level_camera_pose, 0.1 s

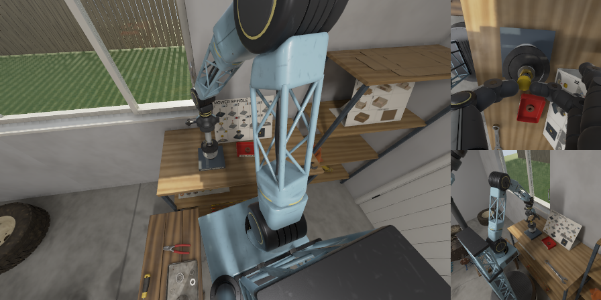R -94 643 564, 0 100 0, -15 0 99, 16, tips 0 -23 158, 30 94 177, 0 16 160, -30 96 176. Camera 854, 0 80 60, 100 0 0
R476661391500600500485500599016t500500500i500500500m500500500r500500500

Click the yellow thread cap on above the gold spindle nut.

R476662392502600500486500599001t500508496m500488494
